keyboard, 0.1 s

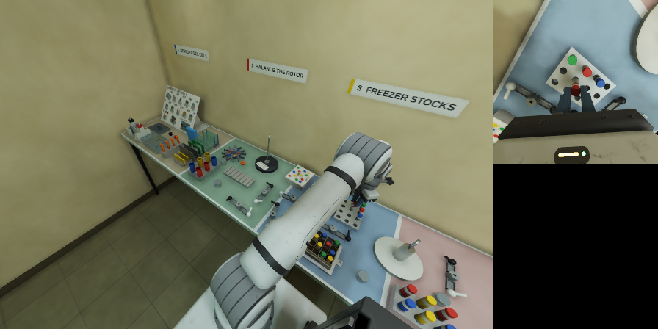R 515 713 526, 0 100 0, 11 0 -99, 17. Base. Camera 1581, 0 67 74, 100 0 0

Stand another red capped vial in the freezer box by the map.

> a9 r17 s5 x5
